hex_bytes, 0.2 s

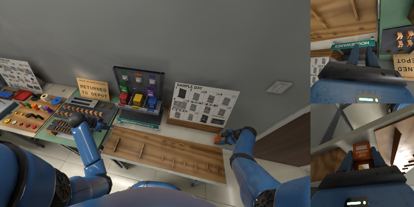R 493 887 353, -37 91 17, -42 0 -91, 52. L -325 708 373, 25 91 33, -80 0 60, 24. Base. Camera 925, 0 78 62, 100 0 0

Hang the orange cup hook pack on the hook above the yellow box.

74B8037158138198178CE800800800800800800BF0800800800
